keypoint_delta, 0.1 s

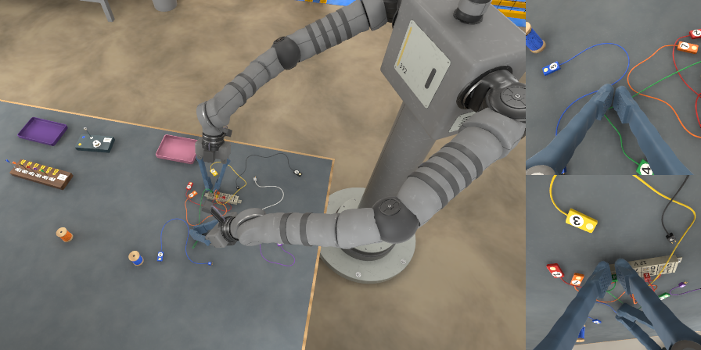R -178 992 603, -10 91 -41, 97 0 -23, 6. L -215 997 448, -71 66 25, 51 23 83, 2. Camera 1016, -1 84 55, 100 2 0

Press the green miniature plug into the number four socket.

R501505499496502503504502501 L502502517504503505499501498
